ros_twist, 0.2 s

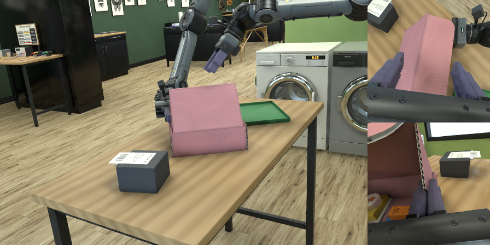R 578 -216 106, 76 65 -8, 65 -76 3, 6. L 470 -110 259, 48 -44 -76, -78 -61 -14, 85. Base. Camera 1542 483 460, -79 -53 -30, -53 84 -9

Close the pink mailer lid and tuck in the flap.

right_twist: {linear: {x: 0.000, y: 0.000, z: 0.000}, angular: {x: 0.00, y: 0.00, z: 0.00}}
right_gripper: {position: 0.000}
left_twist: {linear: {x: 0.035, y: 0.028, z: -0.124}, angular: {x: 0.06, y: -0.03, z: -0.10}}
left_gripper: {position: 0.085}
cmd_vel: {linear: {x: 0.000, y: 0.000}, angular: {z: 0.00}}
